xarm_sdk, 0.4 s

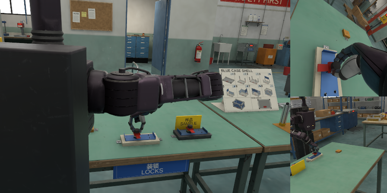R 468 -189 60, 0 -2 -100, 33 94 -2, 18, tips 13 24 104, 20 54 105, 6 55 105, -8 36 47, -18 35 42. Base. Camera -447 -227 504, 95 1 -30, 3 -100 5
arm.set_servo_cartesian([468.0, -188.6, 60.0, -179.0, 0.3, 160.8])
arm.set_gripper_position(186)
arm.move_thumb(13.2, 24.0, 103.9)
arm.move_index(20.0, 54.0, 105.3)
arm.move_middle(5.8, 54.6, 105.2)
arm.move_ring(-8.1, 36.2, 46.6)
arm.move_little(-18.2, 34.8, 42.5)
base.move(0.0, 0.0, 0.0)

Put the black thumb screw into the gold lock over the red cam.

arm.set_servo_cartesian([467.3, -187.8, 58.6, -179.4, 0.2, 125.3])
arm.set_gripper_position(29)
arm.move_thumb(15.9, 41.2, 98.1)
arm.move_index(18.3, 44.3, 102.3)
arm.move_middle(5.4, 47.2, 102.8)
arm.move_ring(-8.2, 36.4, 46.3)
arm.move_little(-17.7, 34.0, 43.3)
